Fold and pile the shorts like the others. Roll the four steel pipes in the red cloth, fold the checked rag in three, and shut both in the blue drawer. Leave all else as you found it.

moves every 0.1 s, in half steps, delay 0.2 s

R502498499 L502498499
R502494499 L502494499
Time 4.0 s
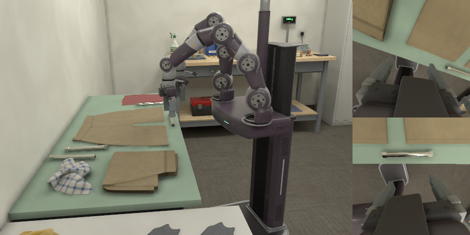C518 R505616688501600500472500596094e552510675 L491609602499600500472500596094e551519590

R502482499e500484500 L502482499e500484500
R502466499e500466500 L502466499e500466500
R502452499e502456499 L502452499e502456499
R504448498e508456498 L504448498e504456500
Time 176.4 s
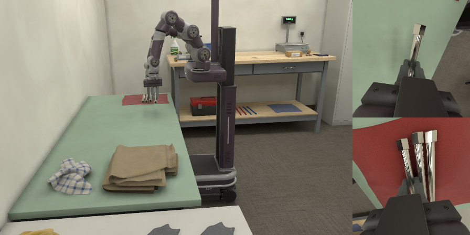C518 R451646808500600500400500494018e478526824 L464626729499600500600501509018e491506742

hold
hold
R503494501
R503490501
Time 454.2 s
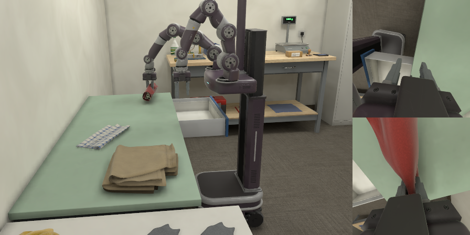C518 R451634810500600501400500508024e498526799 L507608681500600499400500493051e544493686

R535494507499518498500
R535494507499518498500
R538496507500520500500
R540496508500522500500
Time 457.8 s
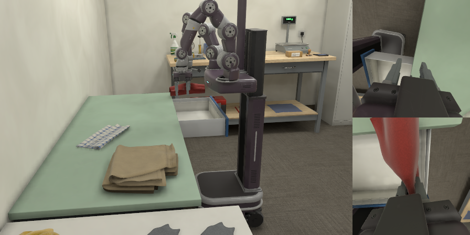C518 R520637825500600500481500598023e525510820 L507608681500600499400500493051e544493686

R513496502500506500500
R510496502500504500500
R507496501501504502500
hold
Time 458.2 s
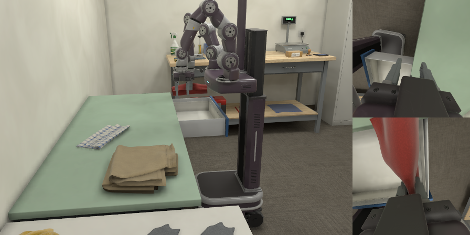C518 R524637825500600500488500599023e527510822 L507608681500600499400500493051e544493686

hold
hold
hold
hold
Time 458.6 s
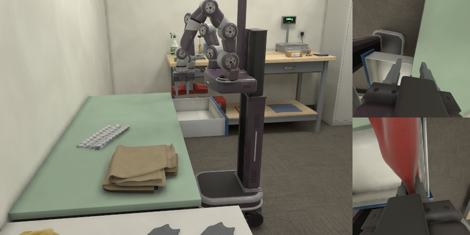C518 R525637826500600500489500599023e528510823 L507608681500600499400500493051e544493686

hold
R502500499
R502502499
R502506499
R500512500
R500516500
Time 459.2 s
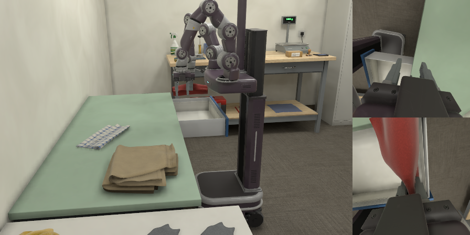C518 R525638826500600500489500599023e527511823 L507608681500600499400500493051e544493686

R500520500
R500522500
R500522500
R502522499
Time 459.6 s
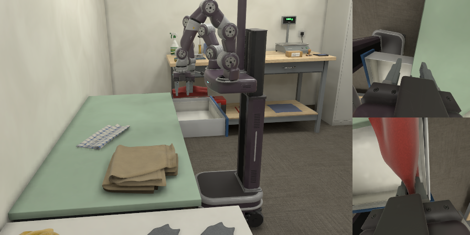C518 R525643826500600500489500599023e525515826 L507608681500600499400500493051e544493686

R500522500
R500522500500502500500
R500520500
R502518499
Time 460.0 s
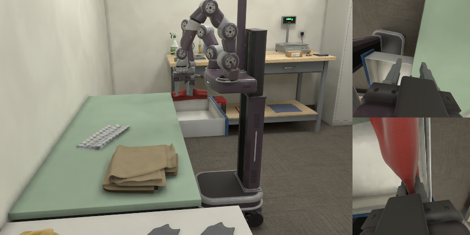C518 R525648826500600500489500599023e522521829 L507608681500600499400500493051e544493686

R502516499
R500516500
R500516500
R500516500
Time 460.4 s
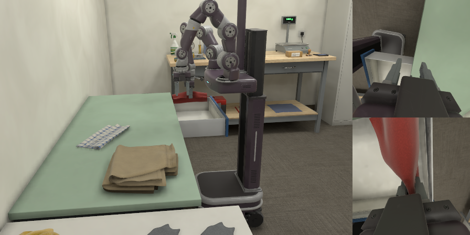C518 R524653827500600500490500599023e520526831 L507608681500600499400500493051e544493686

R501516497
R502516499
R502516499
R502516499
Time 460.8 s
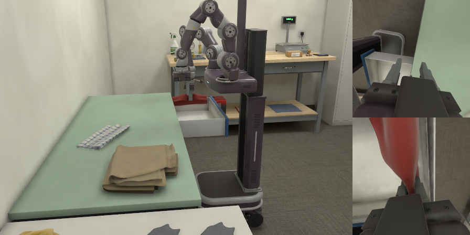C518 R524658827500600500490500599023e519531832 L507608681500600499400500493051e544493686

R502516499
R502516499
R500514500
R500514500
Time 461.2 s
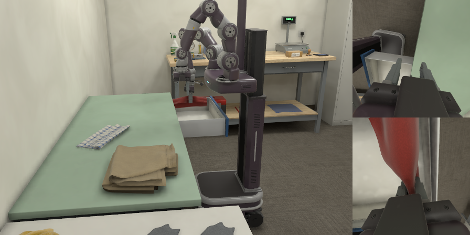C518 R524662827500600500490500599023e517535834 L507608681500600499400500493051e544493686

R501512497
R501510497
R502510499
R502510499
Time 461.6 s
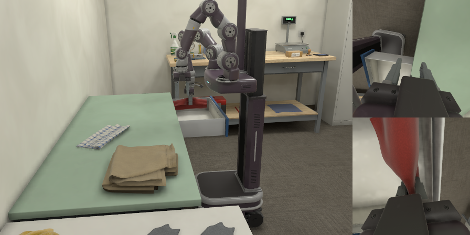C518 R524666827500600500490500599023e516540834 L507608681500600499400500493051e544493686

R499508498
R499508498
R499510498
R496508497
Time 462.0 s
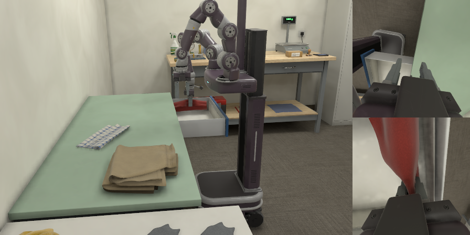C518 R524669827500600500490500599023e516543835 L507608681500600499400500493051e544493686

R496508497
R498508496
R499506498
R499504498
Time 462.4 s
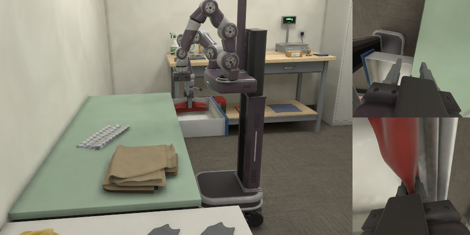C518 R523672826500600500490500599023e514546835 L507608681500600499400500493051e544493686

R498502496
R499500498
R499498498
hold
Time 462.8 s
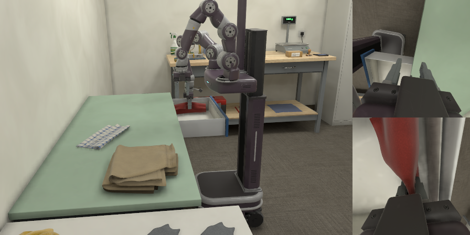C518 R522674826500600500490500600023e514548835 L507608681500600499400500493051e544493686

R502496499
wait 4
R501498497
R501500497
R501500497
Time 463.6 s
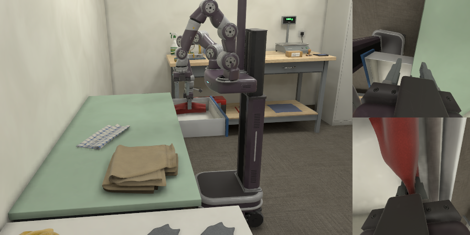C518 R522674826500600500490500599023e513548835 L507608681500600499400500493051e544493686

R501502497
R501504497
R500504496
R500506496
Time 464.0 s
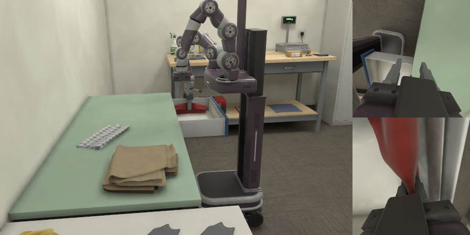C518 R522675826500600500490500600023e513549834 L507608681500600499400500493051e544493686

R500510496
R499510498
R499512498
R499516498
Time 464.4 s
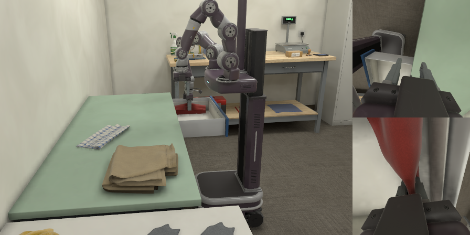C518 R522676825500600500490500599023e513550834 L507608681500600499400500493051e544493686

R499516498
R499516498
R500516500
R502516499
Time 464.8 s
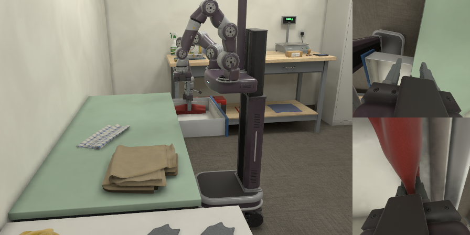C518 R521677825500600500490500599024e512551834 L507608681500600500400500493051e544493686

hold
hold
hold
hold
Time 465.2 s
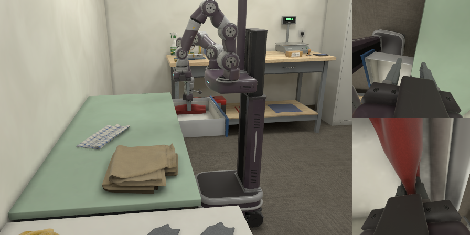C518 R521677825500600500490500599025e512552834 L507608681500600500400500493051e544493686

R502508499
R502504499
R502500499
R502496499
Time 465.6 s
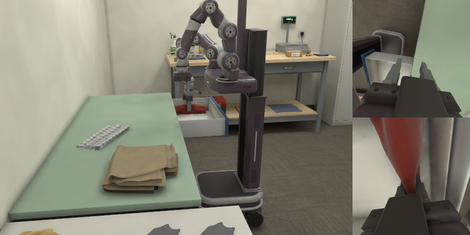C518 R521678825500600500490500599026e512552834 L507608681500600500400500493051e544493686

R502492499
R502492499
R502496499500500500493
R502500499
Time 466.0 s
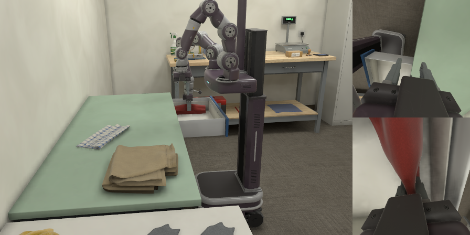C518 R521677825500600500490500600024e512551833 L507608681500600499400500493051e544493686

hold
R502500499502500499510
R502500499502500499506
hold
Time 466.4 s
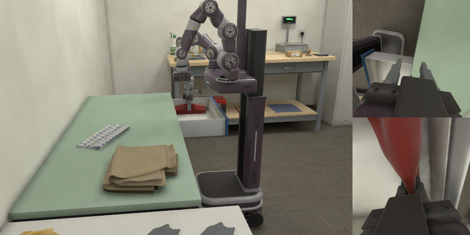C518 R521676825500600500490500599024e512551833 L507608681500600499400500493051e544493686

hold
R502498499501500502506
hold
hold
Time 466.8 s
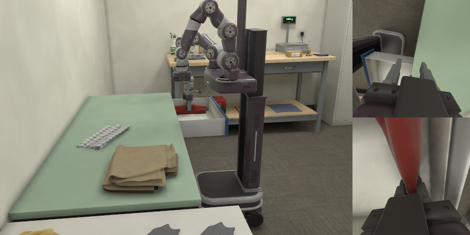C518 R521677825501600500490500600030e512551833 L507608681500600499400500493051e544493686

hold
R500498500500500500506
hold
R501498497500500500510
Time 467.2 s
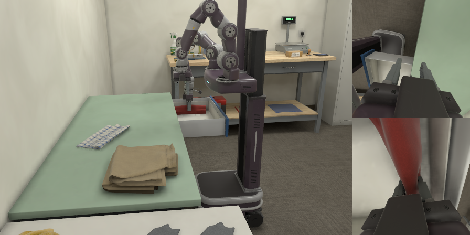C518 R521677825500600501490499600036e512551833 L507608681500600499400500493051e544493686

hold
R503498496500500500510
R503498496
R502498495500500500510
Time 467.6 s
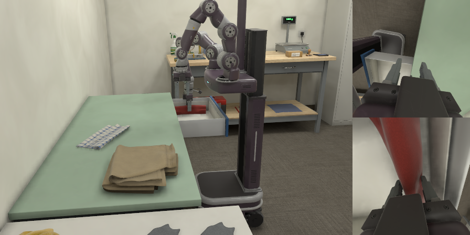C518 R521676825500600501490499600052e512551833 L507608681500600499400500493051e544493686

R502498495
R502498495500500500510
R502498495
R502498495500500500510
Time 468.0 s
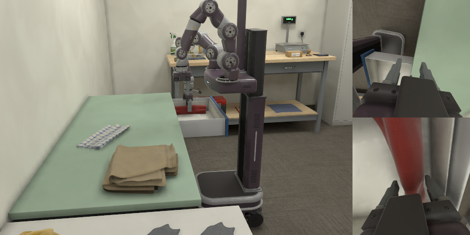C518 R521676824500600501490499599072e511551832 L507608681500600499400500493051e544493686

R502498495
R503498496
R502494499
R502488499
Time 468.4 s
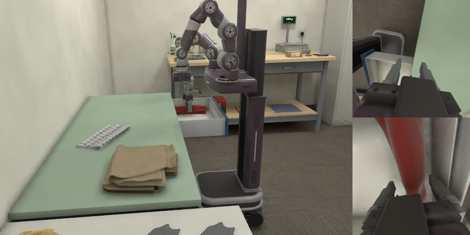C518 R521676823500600500490500600092e511551832 L507608681500600499400500493051e544493686

R501482497
R499476498
R500468500
R500462500
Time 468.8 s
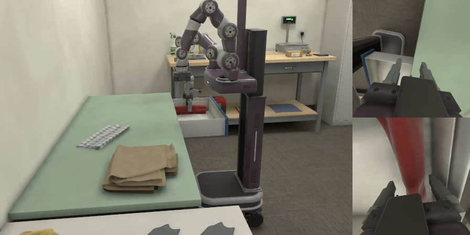C518 R521674823500600500490500600092e511549831 L507608681500600499400500493051e544493686

R499458498
R499456498
R499454498
R499452498
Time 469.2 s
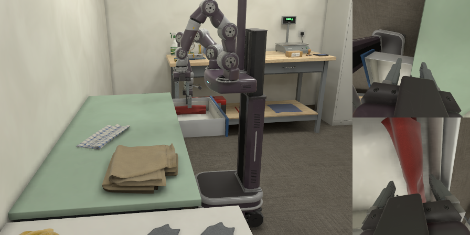C518 R521667823500600501490500599092e512541830 L507608681500600499400500493051e544493686

R499454498
R499456498
R500458500
R500462500
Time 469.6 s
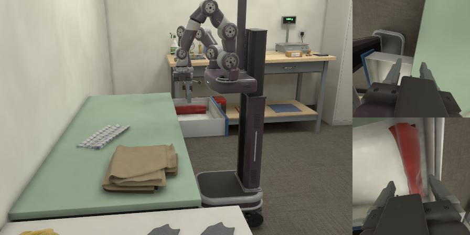C518 R520657823500600501490499599092e515530827 L507608681500600499400500493051e544493686

R500466500
R501472497
R499480498
R500488500
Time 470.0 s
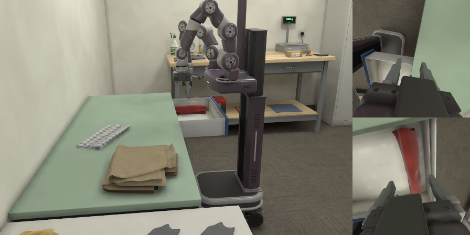C518 R520649823500600501490499600092e518522824 L507608681500600499400500493051e544493686

R502494499
hold
hold
hold
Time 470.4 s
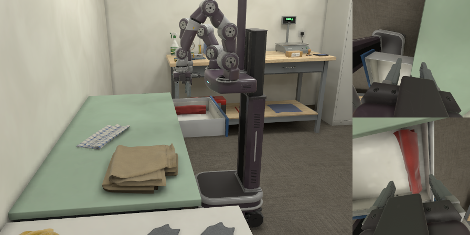C518 R520646823500600501490499599092e519519823 L507608681500600499400500493051e544493686

R499494498498498501500 L500500500
R499488494498496501496 L497500499
R496480488500492500500 L496502500
R493472483500490500497 L493504499500502500500
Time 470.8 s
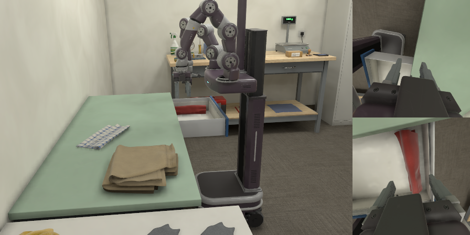C518 R520645822500600500489500599092e519518823 L507608681500600499400500493051e544493686

R493466479500488500500 L489508501
R491464475500484500500 L487508500501502502500
R488466472500482500500 L483508502501504502500
R488468472498482501496 L483510502
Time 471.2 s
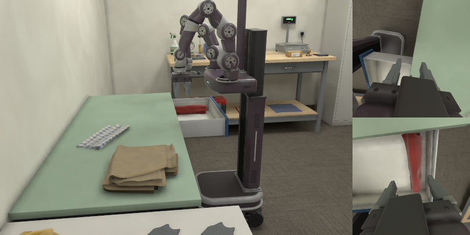C518 R518639819500600500481500598085e520513818 L504610681500600499400500494051e542494686

R488472472498482501500 L479510502500504500500
R487478471500482500497 L477512503501504502500
R486486464500482500500 L475512504501504502500
R483490459499480503497 L477514503501504502500
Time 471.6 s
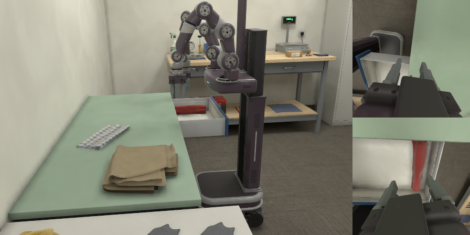C518 R515633813500600500468500595078e522507810 L500612682500600500400500497051e537496686

R479492450499478503500 L474514502499504503500
R477494442498474501497 L472514503499504503500
R473496435500472500500 L472514503501504502500
R471496427500470500500 L471514504501506502500
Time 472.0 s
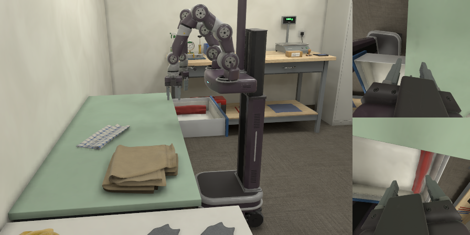C518 R510630804499600500453499588072e520504802 L494615683499600499400499500051e532499686

R467496420499466503500 L471514504
R468498417499466503495 L473514505501504502500
R464498415499466503500 L473514505501506502500
R464496413499464503497 L472514503
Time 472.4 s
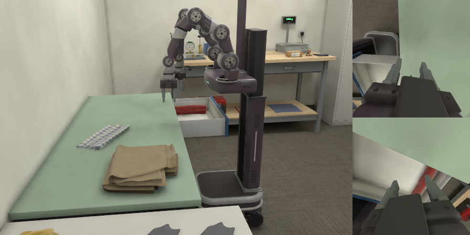C518 R502629788499600501433499575066e516503789 L487619684498600500400498503051e526503687

R463496411500462500500 L472514503501504502500
R463496411500464500500 L475514504501504502500
R463494411499464503500 L476514506499504503500
R464494417499466503495 L478512505499504503500
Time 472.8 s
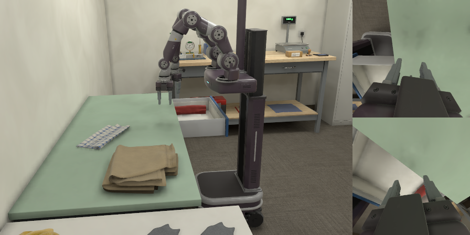C518 R494628771498600501416498554064e515504775 L481622685498600501400498507051e521507687

R465496424498470501500 L479510504500504500500
R467496429498472501497 L479508504500504500500
R470496434498474501500 L481508503
R474496441498476501497 L486508503501502502500
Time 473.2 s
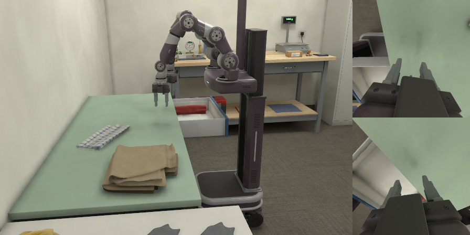C518 R485627754497600501406497533056e514506765 L476625686498600500401498510051e517511687

R479498450499480503500 L488506504501502502500
R482496462499484503500 L492504502
R489498474500488500500 L495502503
R493498483 L496500502500502500500
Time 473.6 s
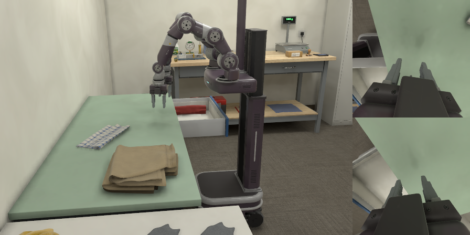C518 R480627742496600501401496517053e513509758 L472627686497600501401497511051e515513688

R496498493498498501500
R500498500498498501497
hold
hold
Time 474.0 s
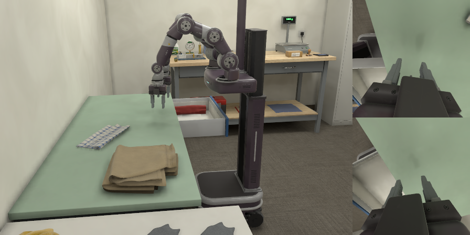C518 R478627739496600500401496512051e513510756 L471627686497600501401497512051e514514688

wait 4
R501498502
hold
R501500502
hold
hold
B500501500
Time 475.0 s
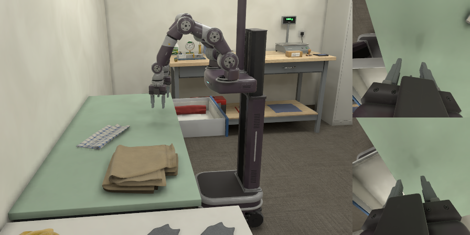C518 R478627739496600500401496512050e513510756 L471627686497600501401497512051e514514688

B500507498
B500519496
B500533493
L503500492501500502500 B500546490
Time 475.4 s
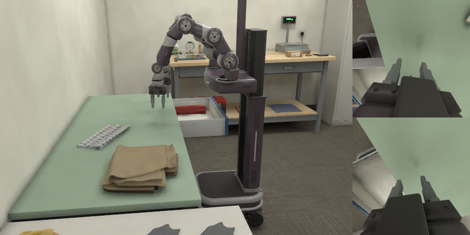C518 R478627739496600500401496512050e513510755 L471627686497600500401497513051e514514687

B501554488
B501560487
R501498502 B501562486
B501559487
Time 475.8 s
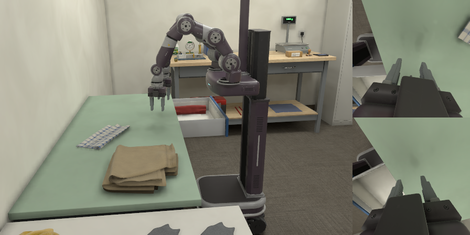C518 R479627723496600500401496515050e515510739 L471627671496600501401496515051e514514671

B501555488
B500547490
B500536492
B500523495
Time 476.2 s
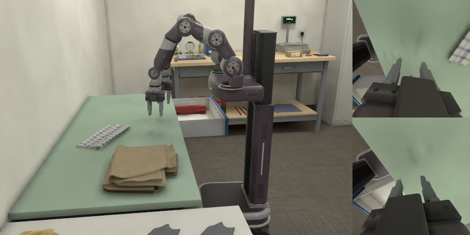C518 R480627701496600501402496519050e516510716 L470627649496600501402496519051e513514648

B501510498
B504506498
B510511496
B518520493
